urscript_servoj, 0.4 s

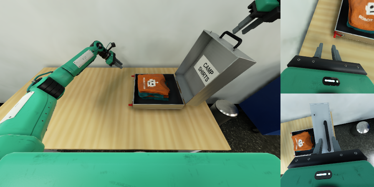R joints 129 67 -98 97 95 -89 31, 604 -438 441, 50 3 -87, -1 -100 -4, 32. L joints 73 29 -64 58 -80 71 -65, 799 159 134, 17 -63 -76, -99 -11 -13, 31. Torso joints 591. Base. Head 0 50. Camera 133 -1 578, 64 0 -77, 0 -100 0
servoj([2.2459, 1.1686, -1.7055, 1.6973, 1.6525, -1.5519, 0.5477]) # right
rq_move(180) # right
servoj([1.2824, 0.5035, -1.1157, 1.0136, -1.3932, 1.2420, -1.1378]) # left
rq_move(184) # left
set_torso([0.591])
set_base([0.000, 0.000, 0.0000])
set_head([0.0016, 0.8738])

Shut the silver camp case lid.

servoj([2.2054, 1.1703, -1.7258, 1.6978, 1.6422, -1.4910, 0.5521]) # right
rq_move(189) # right
set_base([0.000, 0.000, -0.0002])
